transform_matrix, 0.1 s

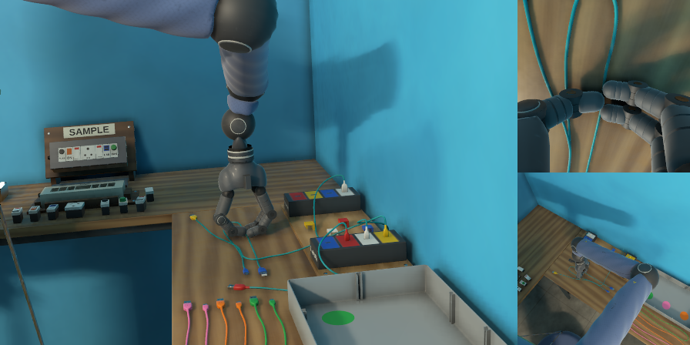R 675 36 2, 0 -1 -100, 100 4 0, 0, tips 0 -11 158, 15 8 160, -15 7 160. Base. Camera 340 -1481 537, 23 94 -24, 97 -25 -6
matrix: -0.039 0.999 0.002 0.675 0.999 0.039 -0.008 0.036 -0.008 0.001 -1.000 0.002; gripper: 0.000; thumb: 0.000 -0.011 0.158; index: 0.015 0.008 0.160; middle: -0.015 0.007 0.160
base: 0.000 0.000 0.000

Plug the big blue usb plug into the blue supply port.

matrix: -0.041 0.999 0.002 0.675 0.999 0.041 -0.009 0.035 -0.009 0.001 -1.000 0.000; thumb: 0.000 -0.007 0.159; index: 0.015 0.004 0.160; middle: -0.015 0.003 0.160
base: 0.000 0.000 -0.001
